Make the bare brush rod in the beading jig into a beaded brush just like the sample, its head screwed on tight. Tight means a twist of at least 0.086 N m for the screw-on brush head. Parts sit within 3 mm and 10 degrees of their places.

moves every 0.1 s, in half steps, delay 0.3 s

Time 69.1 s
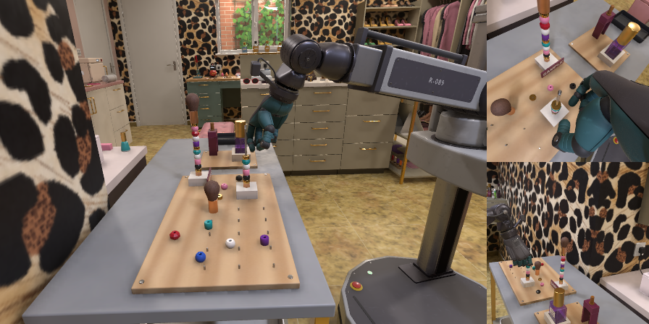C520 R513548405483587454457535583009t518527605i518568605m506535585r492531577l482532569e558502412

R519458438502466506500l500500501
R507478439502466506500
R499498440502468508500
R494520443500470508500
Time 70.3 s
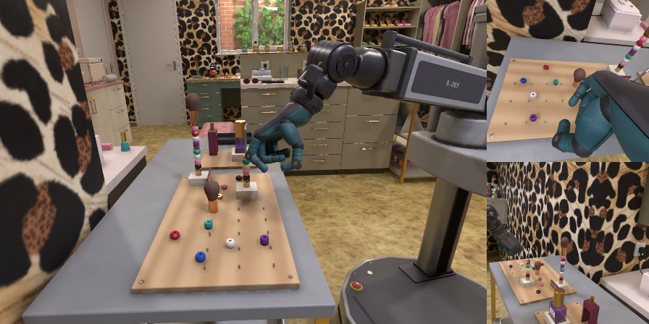C520 R515556372502590456408519535010t518527605i518568605m506536587r491532578l482532570e563510398

R485564469500480506500
R492542479501488504500
hold
R498504501
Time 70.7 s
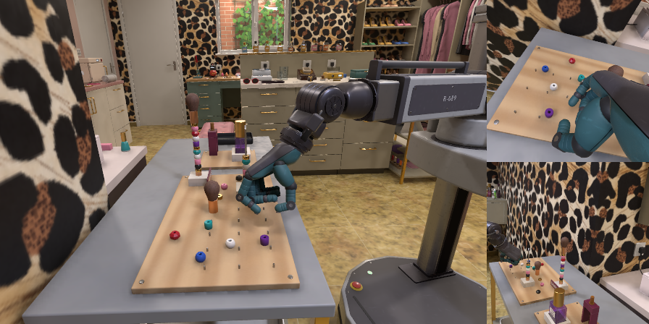C520 R511572364506591458402514515010t518527605i518568605m506536587r491532578l482532570e559524394

hold
hold
R497512488
R494522479t500502500i500498500
R493526477t500506499i500495499
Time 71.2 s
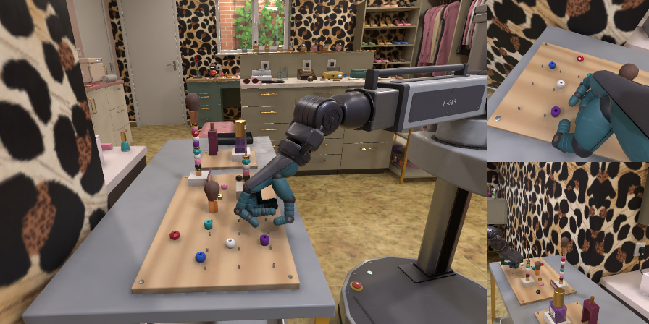C520 R511574363506591459402513513010t518527605i518568605m506536587r491532578l482532570e558526394

R495522483
R497516490i501495499
R499508498i501495499
Rt500501500
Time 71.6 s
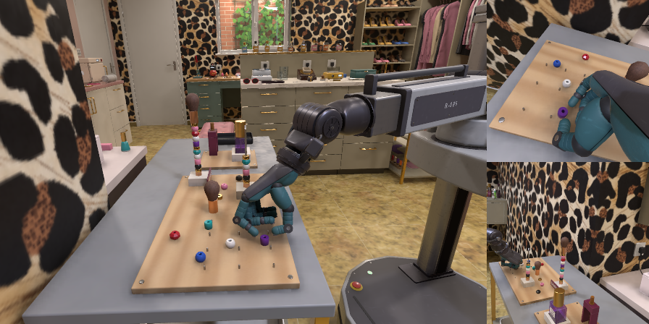C520 R510578359506591459402513513005t518531604i518564605m506536587r491532578l482532570e557530390

R498502501t500498500i500499500
Rt500502499i500498499m500499498r500499497l501500498
R498502501t501505497i501495497m500498496r500499496l502499496
Rt501506497m500498496r500499496
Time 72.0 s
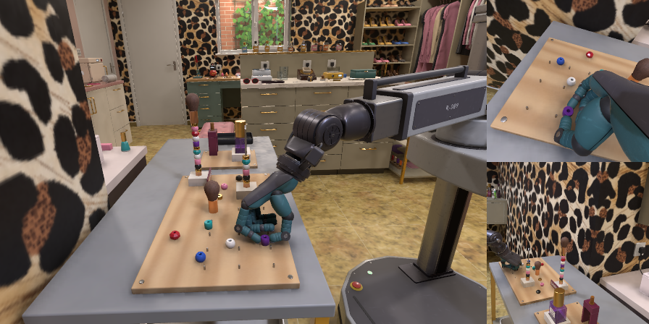C520 R510580358506591459402513513001t518533604i519560604m506536587r491532578l482532570e557530390

Rt500506498i501494498m500498496r500499496l502499496
R499498502t499501500i500497500m500498496r500499496l501499496
R499488504498502499500m500499496r500499496l501499496
R498474507498506499500t500501499m501499496r500499496l500500498
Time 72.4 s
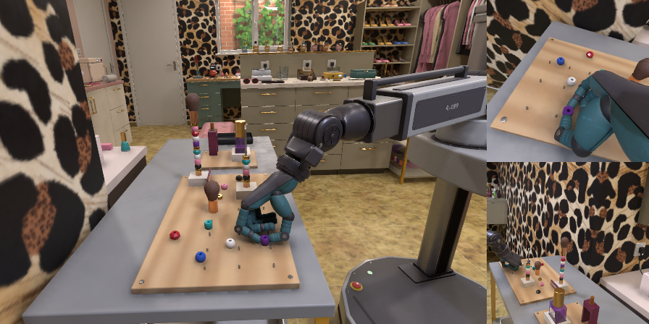C520 R510580358506591459402513513000t518534603i519560603m506534582r492530574l483531566e557531389

R495450518500514500500r500499496
R494430529502520499500m500500498r500500497
R494416542500528500500i501496497l500501501
R493412548500534500500i501495497
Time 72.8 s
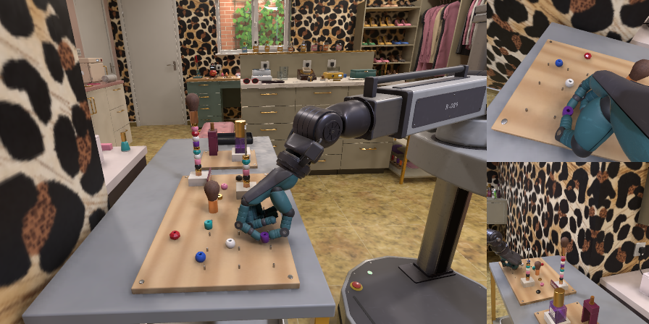C520 R510576359505590458402513516000t518534604i519560605m507533578r492529571l483530562e557526390

R495414552500538500500t500502499m500500499r500500497l501500500
R495418552500538500500i501495497m500500498l501500499
R495424554500538500500t500503498i501494497m500500496r500500496l501500498
R496430557502538499500t500504498r500500496l501500498
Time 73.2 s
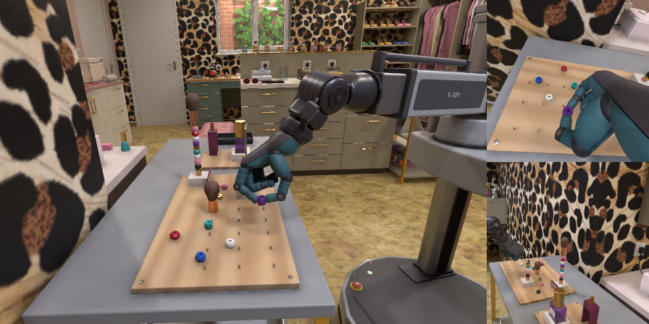C520 R509558368496591458408513536000t518534604i519560604m507533577r492529569l483531561e560512393

R497434561502538499500m500500496r500500496l501500498
R497438568500540500500t500503498r500500496
R494448579500540500500l500500499
R493460588502536499500
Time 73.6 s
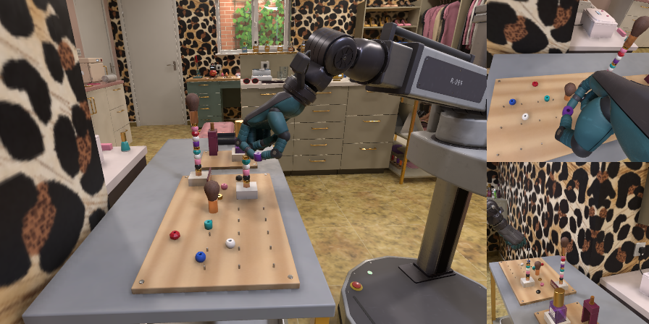C520 R508543379485591460421513560000t518535604i519560604m507533573r492529566l483531558e562499395

R490478593502532499500
R487494589500528500500
R486508567500520500500
R489514541502512499500
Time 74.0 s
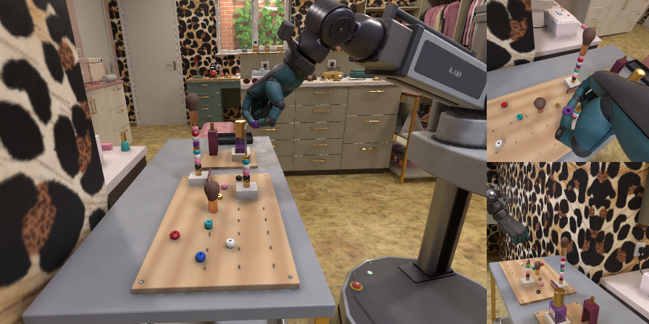C520 R507533396475590466439513579000t518535604i519560604m507533571r492529564l483531557e561492403

R492512517
R496506507t500501499i501495498l501500501
Rt500500499i501497498m500500502r499500501l501500503
Rm500500505r499500503l501500505
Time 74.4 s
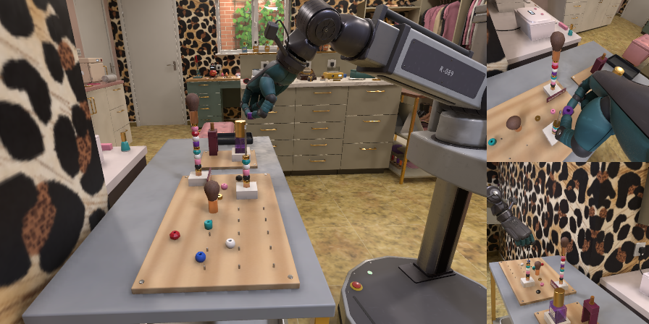C520 R505534408471590469450513585000t518535604i519560604m507533571r492529564l483531557e559494408

Rm500500505r499500503l501500505
R495500497m500500504r500500502l501500504
R490502495
R490502495m500501502r500500501l500501503
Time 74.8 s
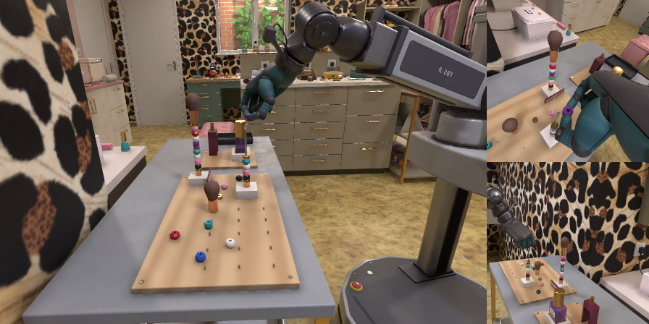C520 R505534408471591469450513586000t518534603i519560604m507533575r492529568l483531560e559494408

R490502495
R491504497
R491506497
R494508500
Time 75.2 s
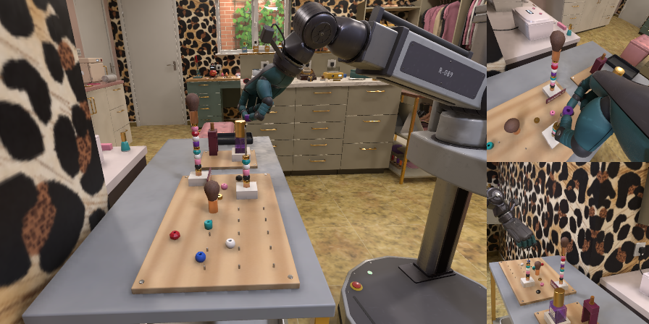C520 R504535407471591469450513586000t518534603i519560604m507533577r492529570l483531562e558494407

R496510499
R498510501
R498510501
R499512502
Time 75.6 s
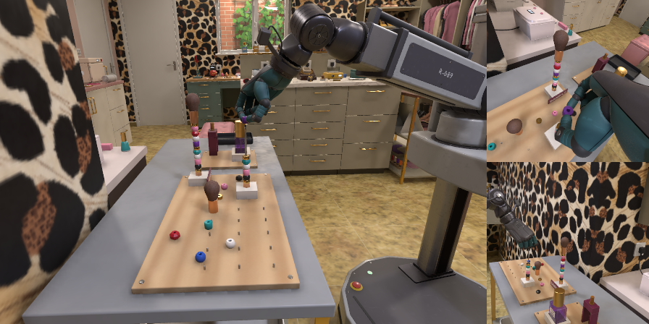C520 R503536406471591469450513586000t518534603i519560604m507534578r492529570l482531563e557495407

R499512502
hold
hold
R498500501
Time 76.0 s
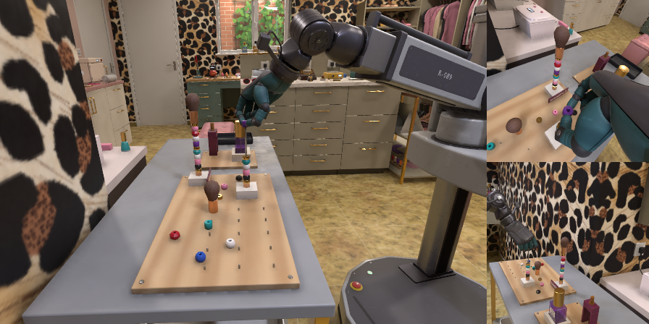C520 R503538406471591469450513586000t518534603i519560604m507534578r492529570l482531563e557497407

hold
R498502501
R498516501
R498534501
R498552501
R498560501i500497499
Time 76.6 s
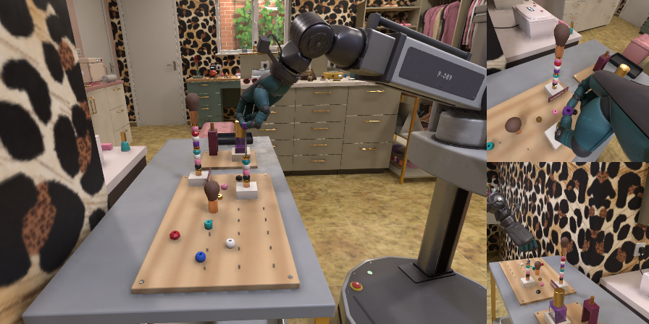C520 R503539406471591469450513586000t518534603i519560604m507534578r492529570l482531563e557498407

R499554502i500499500
R499540502t500499500i500501500r500500499l500500499
R498520501r500500499l500500499
Rt500498500i500501500r500500501l500500501
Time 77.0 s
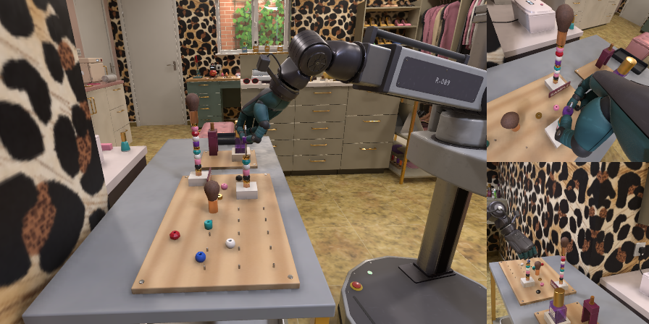C520 R503550406471591469450513586000t518534603i519560604m507534578r492529570l482531563e557507407

Ri500501500r500500501l500500501
Rt500497500i500503500
Rt500495500i499506500m500501503r500500502l500500502
Rm500501506r500501503l500500504
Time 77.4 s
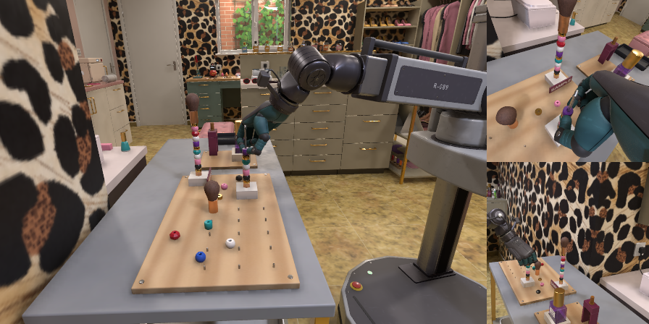C520 R503554406471591469450513586001t518532603i519562605m507534578r492529571l482531563e557509407

Rm500502507l501500504
R501498504r499501503l501501504
R513484509m499501503r499501503
R527464513r499501503l500501502
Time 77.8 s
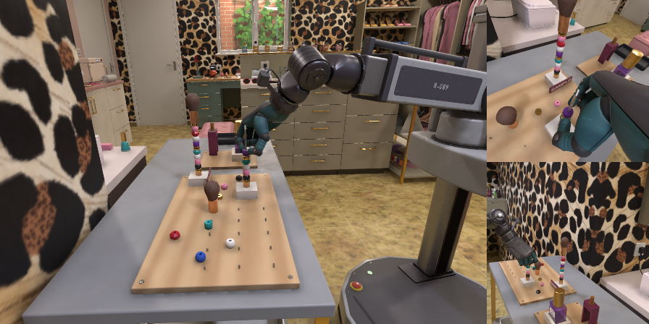C520 R503553406471591469450513586009t518527603i518568605m507535583r492530574l482531566e557509407

R536436510l500501502
R538416501500498500500l500501502
R534418488501490498500
R526434476501482498500
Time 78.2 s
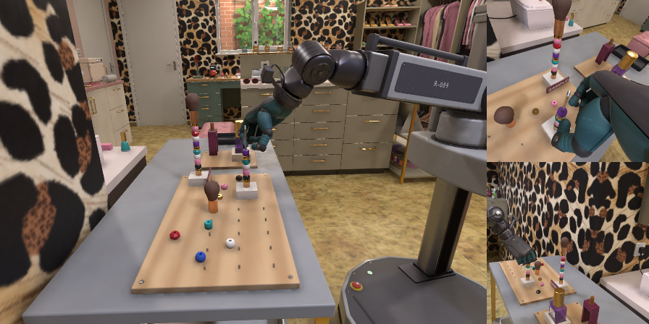C520 R508546408471591469450513586010t518527603i518568605m506536586r491531578l482532569e562504408

R516460464501480498500
R510482455502480499500
R503508447504474499500
R499526440503468497500
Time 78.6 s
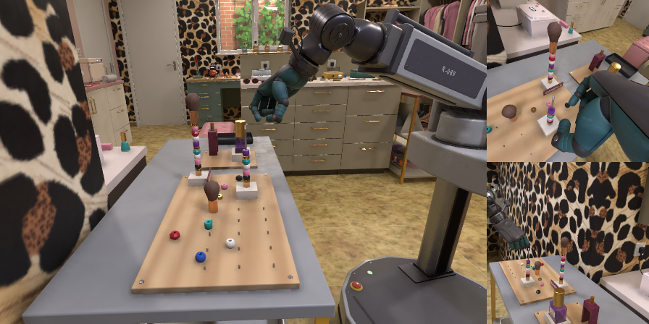C520 R513533404474591468443512581010t518527603i518568605m506536586r491532578l482532570e567492407

R494540439503464497500
R491544442503464497500
R488550445503462497500
R485550450503462497500
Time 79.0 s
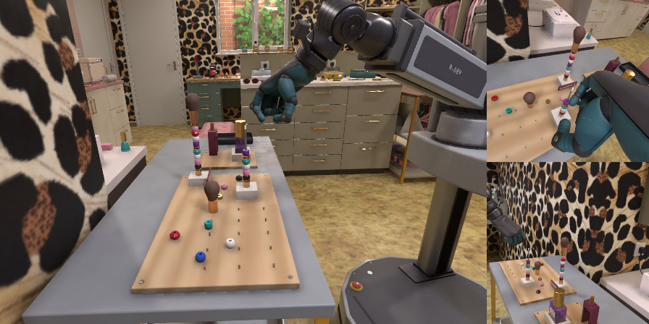C520 R514535393482592466429511569010t518527603i518568605m506536586r491532578l482533570e567495401

R482550453503462497500
R480550454503462497500
R476552455503462497500
R470554457504462499500
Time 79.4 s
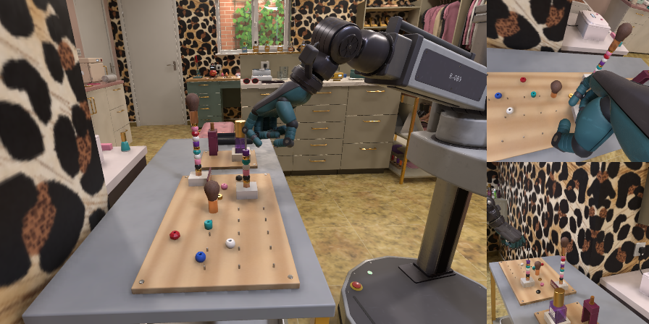C520 R512547380495594466411511545010t518527603i518568605m506536586r491532578l482533570e563503397

R464556456504462499500
R458556458503462497500
R448560459503464497500
R442562461503466497500
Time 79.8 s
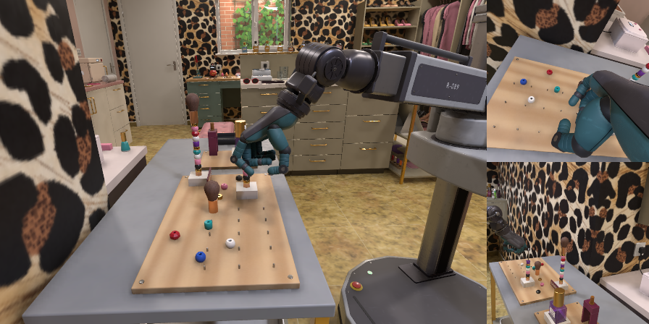C520 R508557372504595469403512523010t518527603i518568605m506536586r491532578l482533570e554511394

R453558468502474499500
R467546479502482499500
R482526489500490500500
hold
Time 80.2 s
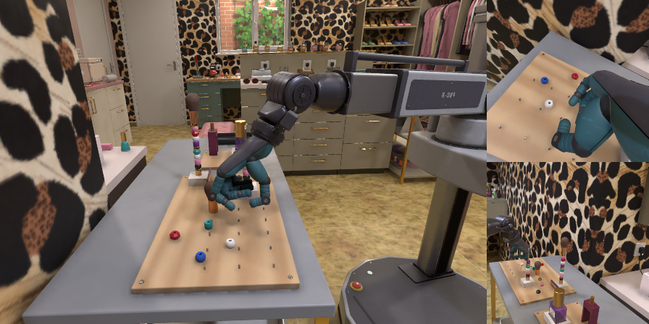C520 R497570363514596474401514497010t518527603i518568605m506536586r491532578l482533570e540520389

hold
hold
hold
R500512492
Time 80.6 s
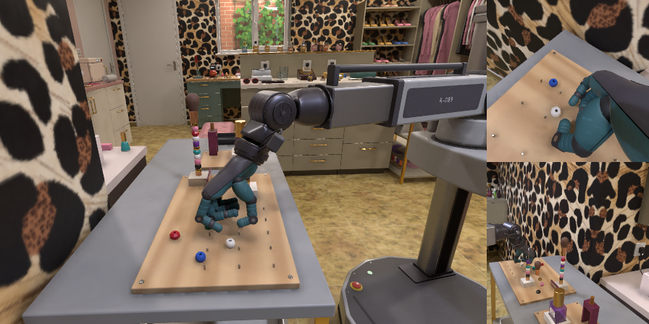C520 R495574361515596475401514492010t518527603i518568605m506536586r491532578l482533570e537523389

R501524481t500501500i500499500
R501528481t500505501i500496500
R500524485i500496500
R500516494i500496500
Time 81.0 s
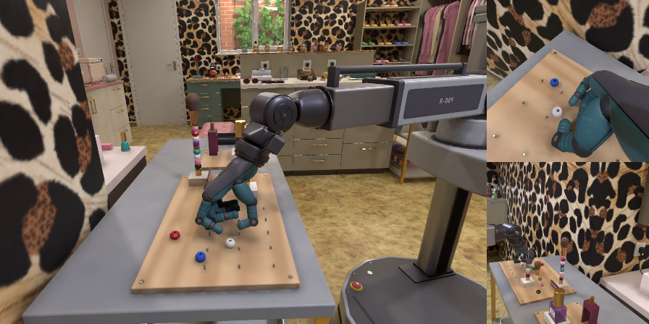C520 R495576359515596475401514492010t518527603i518568605m506536586r491532578l482533570e537525387

R499508498i500495500
R498504501t499502499i500495499
R498506501t499500500i500498500
Rt500501499i500499499r500500499
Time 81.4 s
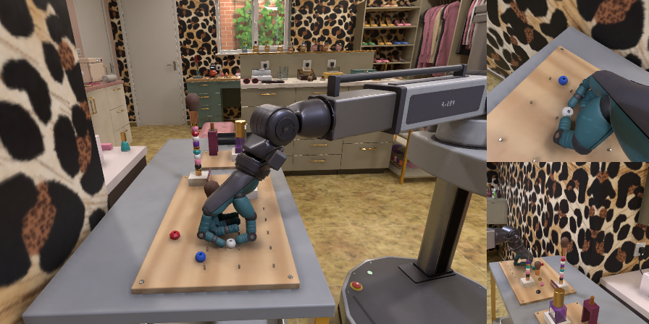C520 R495579357515596475401514492002t518532604i518563605m506536586r491532578l482533570e537528385

Rt501504497i501497498m501499496r501499496l501499497
Rt501506497i501495498m501498496l502499496
Rm500498496r500499496
R501500502t500506498i501493498m500498496r500499496l502500496
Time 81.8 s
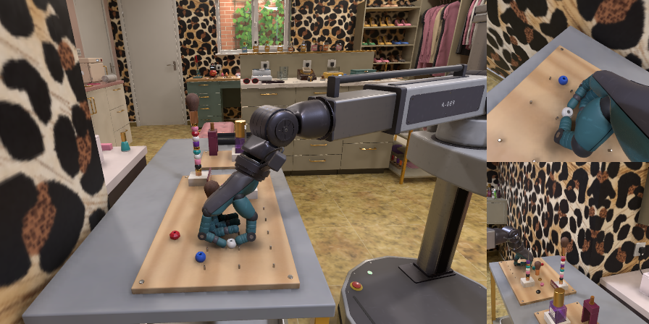C520 R495580357515596475401514492000t518533603i519561603m506536585r491531577l482532569e537528385

R501490504500502500500t500505498m500499496r500499496l501499496
R500478508500506500500m500499496r500499496l501499496
R503458518499512498500t500503498i501495498m500499496r500499496l500499496
R507440529499518498500t500501498i500497498m500499496r500499496
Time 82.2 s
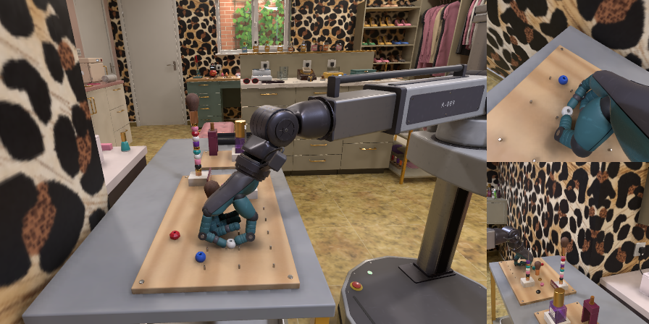C520 R495579357515596475401513493000t518534604i519560604m507533580r492530573l484531563e538528385

R510426541499524498500t500501499i500498499m500500497r500500496l500501499
R512420548500530500500i501497498m500501499l500501501
R513420552499534498500t500502499i501496498
R513426552499536498500t500502498i501495497r500500498
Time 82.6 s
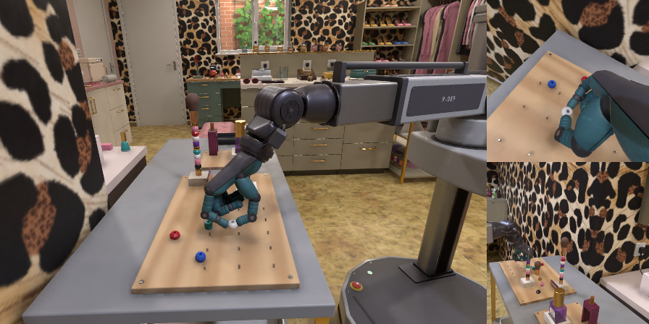C520 R497568363512595473401514505000t518534604i518561605m507532575r492529568l483530559e541518388

R511430551499536498500t500503498m500500498r500500497l501500500
R511434551501536498500i501494497m500499497r500500496l501500499
R511438551501536498500t500504497m500499497l501500498
R512440553499536498500m500500497r500500496
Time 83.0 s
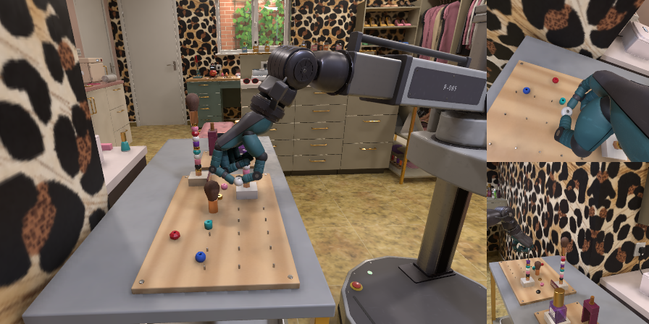C520 R500552373506595470406515529000t518534604i519561604m507533574r492529567l483531560e547505393

R512442561499536498500m500500498
R512448567501536498500
R511458578501536498500
R509470587499534498500
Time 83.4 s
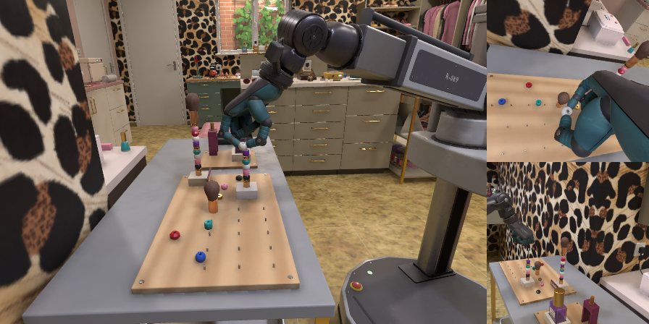C520 R502539384499595469417516553000t518534604i519560604m507533571r492529564l483531557e550494397

R509484587499528498500
R506498577501522498500
R500508556502516499500
R497514532502508499500
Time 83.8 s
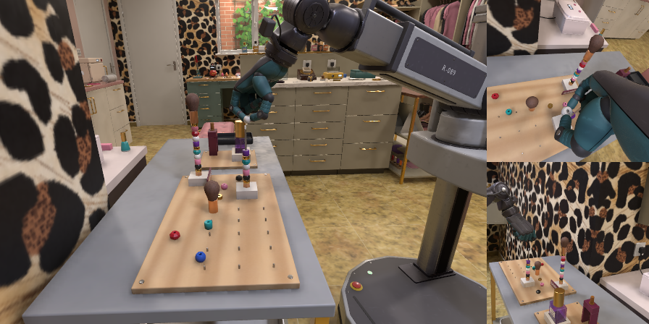C520 R505532401492595469431517571000t518534604i519560604m507533570r492529564l483531557e553488406

R498512513t500502498i500496498
Rt500501499i500497499m500500501r499500499l500500502
Rt500500499m500500504r499500502l500500504
Rm500501505r499501503l500500505
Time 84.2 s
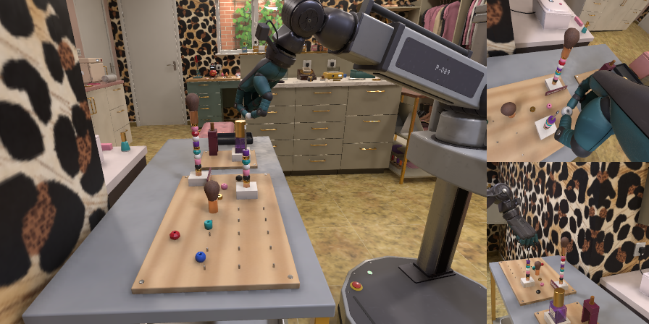C520 R505534409491595471437517576000t518534604i518561604m507533570r492529564l483531557e553490411

Rm500501505r500501503l501500505
R493502498m500501504
R491502497
R490502495
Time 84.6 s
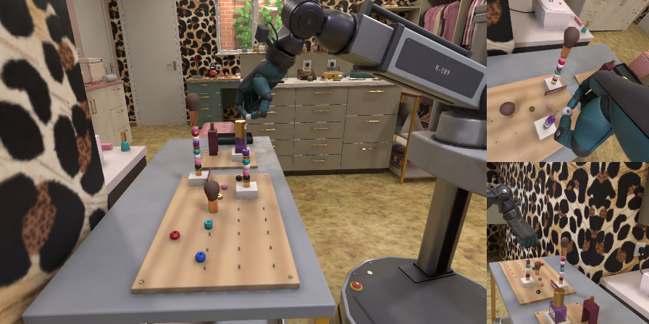C520 R505534409491595471437517576000t518533604i518561605m507533576r492530569l483531561e553490410

R492502494
R492504494
R493506496
R493508498
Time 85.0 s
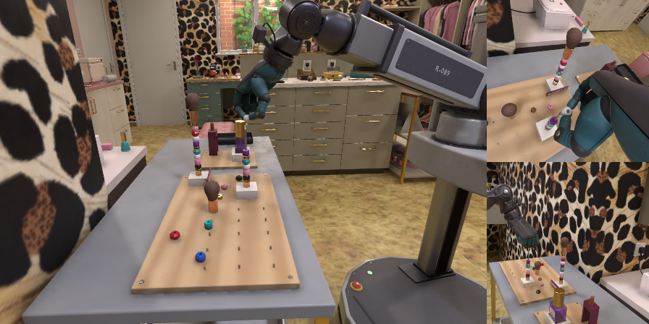C520 R504535407491595471437517576000t518533604i518561605m507534577r492530570l483531562e552490409

R496510501m500500501r499500500l500500502
R498510501
R499510502
R498510501
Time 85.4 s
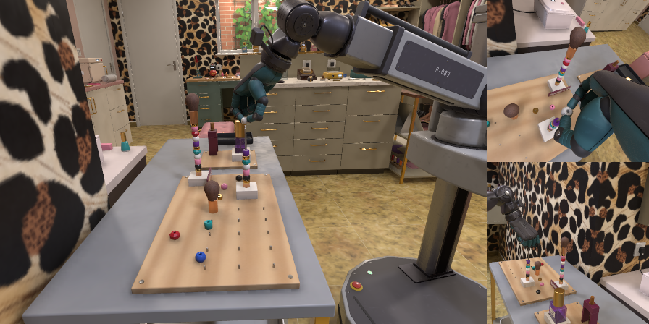C520 R503536407491595471437517576000t518533604i518561605m507534578r492530570l483531562e551492409

R498510501
hold
hold
hold
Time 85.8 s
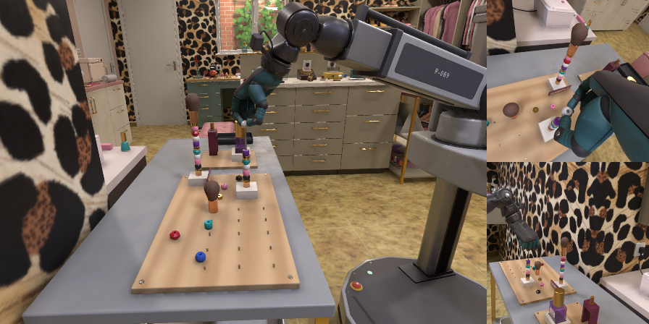C520 R503538407491595471437517576000t518533604i518561605m507533578r491530571l482531563e551493409

R499514502
R499528502
R498540501
R498546501i500498499r500500499
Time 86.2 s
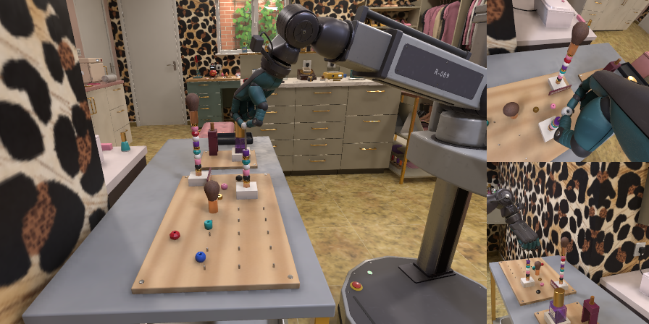C520 R503539407491595471437517576000t518533604i518561605m507533578r491530571l482531563e551494409

R498542501i500499500
R499530502t500499500i500501500r499500500l500500499
R501516502r499500500l500500499
Rt500498500i500501500r500500499l500500501
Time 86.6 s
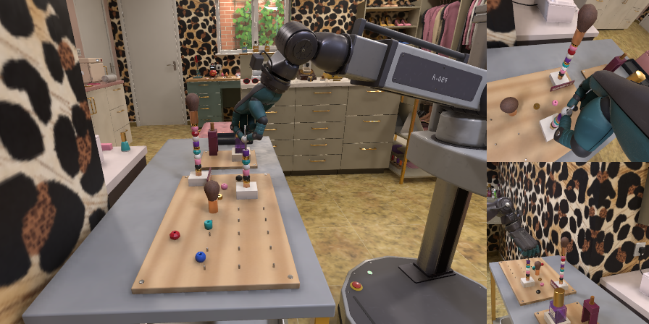C520 R503548407491595471437517576000t518533604i518561605m507533578r492530571l483531563e551501409

R498500501r501500500l500500501
Rt500497500i499503500
Rt500495501i499506501m500501503r500500502l500501502
Rt499497500i499505500m500501505r500501503l500501505
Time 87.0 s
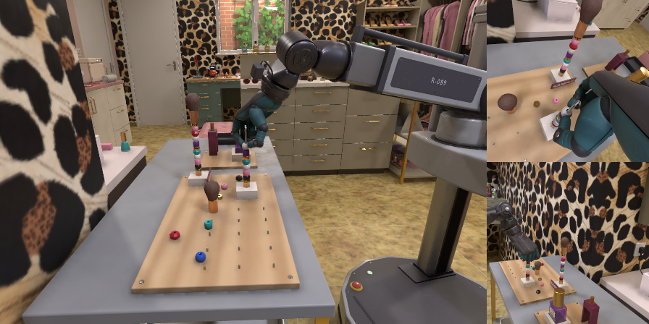C520 R503550407491595471437517576002t519531604i518562605m507534578r491530571l482531562e551503409

Rm500501505r500500504l500501506
R509498503500502500500m499501504r500501503
R528492508500504500500m499501503r500501503l501501503
R545488503500504500500m500501503
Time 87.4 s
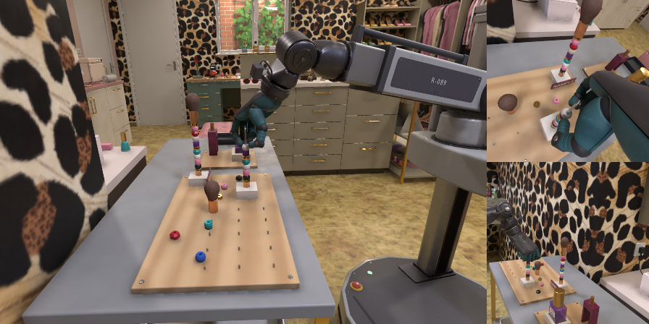C520 R503550407491595471437517576009t518527604i517568605m507535583r492530575l482531568e551503409

R558490491500506500500m500501502l500501502
R558498472500508500500
R550502456500508500500
R531508443502508499500
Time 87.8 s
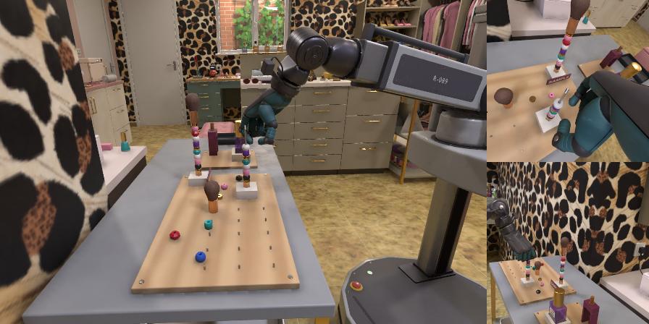C520 R512548407489595471439517578010t518527604i517568605m506535586r492531577l482532570e560502409

R512510434502510499500
R488514426500512500500
R465518417500514500500
R445522412500514500500
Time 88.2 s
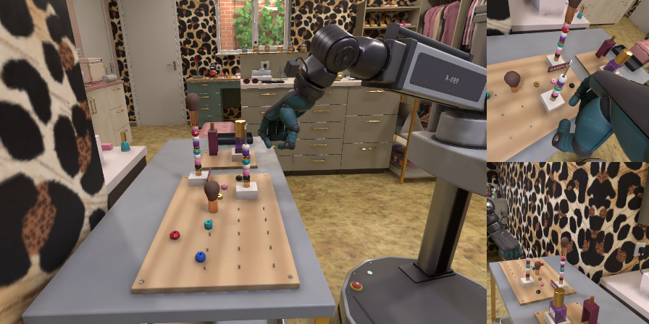C520 R519549395487595473444515582010t518527604i517568605m506536586r492531578l482532570e566503398

R431522416500514500500
R423524423500514500500
R419526430500512500500
R413534445501508502500
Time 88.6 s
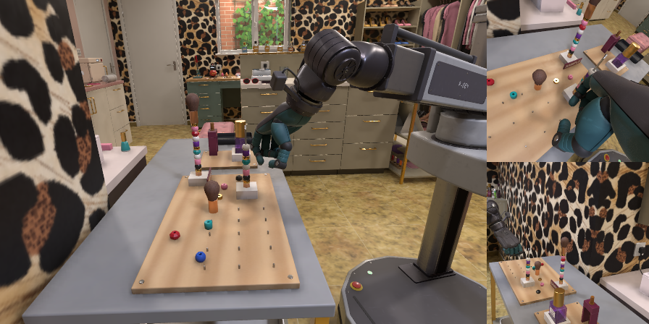C520 R508553378484596475453515587010t518527604i517568605m506536586r492531578l482532570e554506380

R408540458501504502500
R408550477
R408556494498502501500
R423556506
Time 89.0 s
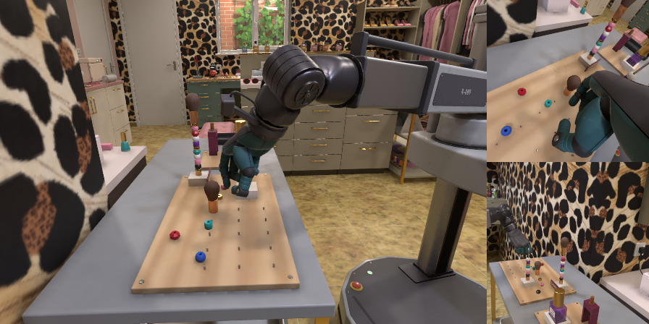C520 R490561366482596478459513590010t518527604i517568605m506536586r492531578l482532570e535512366

R444548508
R467532508
R485516506
hold
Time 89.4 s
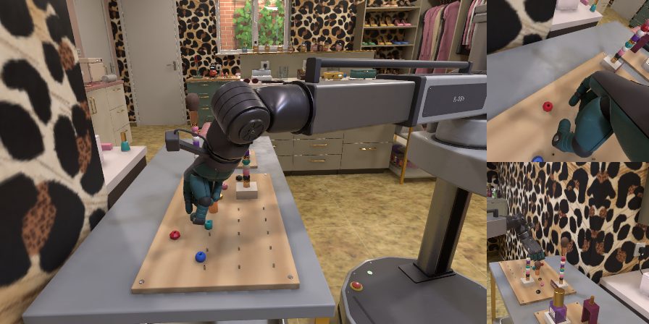C520 R475572365482596477460514591010t518527604i517568605m506536586r492531578l482532570e520521364

hold
hold
hold
hold
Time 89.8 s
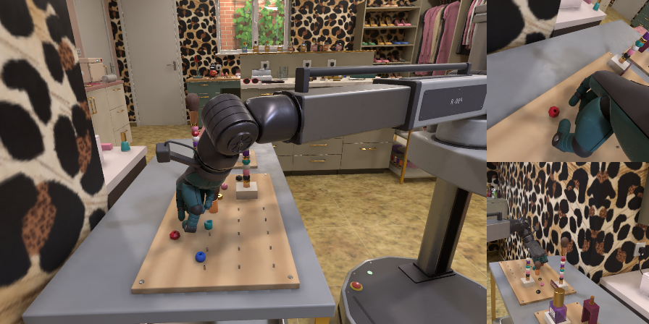C520 R473574366482596477460514591010t518527604i517568605m506536586r492531578l482532570e518523365

R498498501
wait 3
R489510497
R481522493t500502500i500498500
R479528492t500505500i501495500
R484526494
R491518498i501495499
